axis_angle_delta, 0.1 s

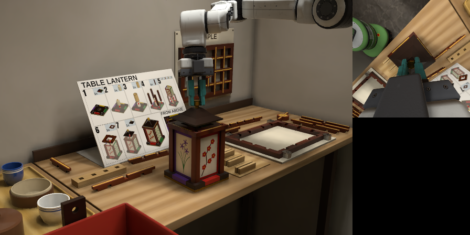R 610 315 243, -18 17 -97, 69 72 0, 21. Base. Camera 10 1236 511, 57 -78 -28, -81 -59 0

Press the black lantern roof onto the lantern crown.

position: -0.2 -0.2 -0.4; rotation: -0.08 0.08 -0.99 0.1; gripper: 0.0
base: 0.0 0.0 0.0
